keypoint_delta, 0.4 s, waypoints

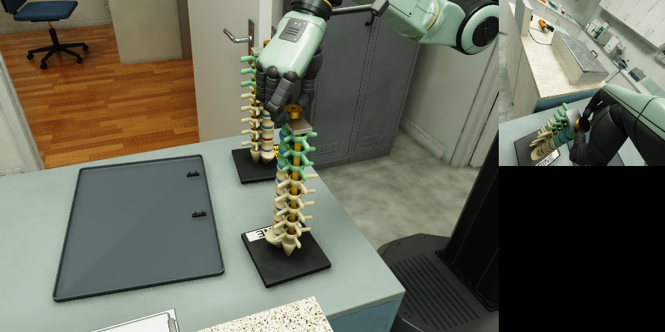R 73 346 598, -1 100 0, -60 0 -80, 18, tips 22 31 128, 23 82 130, 8 53 89, -13 48 79. Base. Camera 686, 0 60 80, 100 0 0

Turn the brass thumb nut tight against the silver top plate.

R500500499476499510522499486t500501500i500500500m500500500r500500500 B500500500
